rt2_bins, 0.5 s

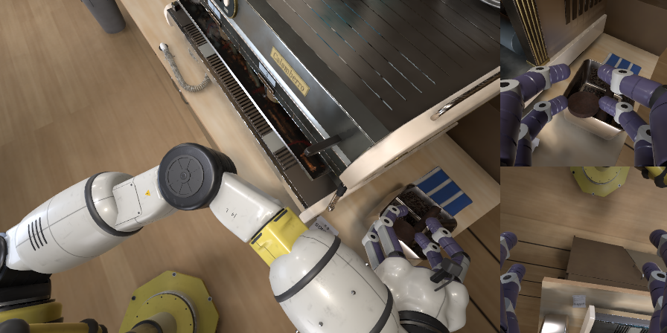R 377 61 223, 1 1 -100, -59 81 0, 202, tips 29 -117 235, 29 116 235, -29 116 235, -29 -116 235. L 960 297 83, 51 69 -51, 82 -56 6, 41, tips 29 34 234, 29 -33 235, -29 -39 236, -29 39 236. Camera 585 271 697, 2 36 -93, 99 -14 -3

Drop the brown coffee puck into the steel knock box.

0 128 128 128 128 128 128 0 128 128 128 128 128 128 128 128 128 128 128 128 165 155 116 150 129 156 202 128 128 128 128 128 128 128 132 126 128 124 126
